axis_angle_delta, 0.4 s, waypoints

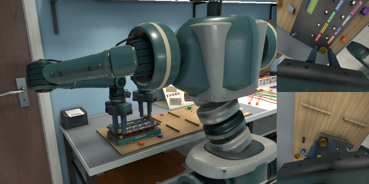R 437 18 71, 0 0 -100, -87 -50 0, 33. L 340 198 72, 0 1 -100, -92 -38 0, 33. Base. Camera -488 539 448, 86 -45 -24, -48 -88 -6

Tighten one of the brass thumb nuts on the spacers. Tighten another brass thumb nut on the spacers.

right rotation: 0.00 0.00 1.00 56.3
left position: 0.0 0.1 -0.1; rotation: 0.00 0.00 1.00 56.2
base: 0.0 0.0 0.0
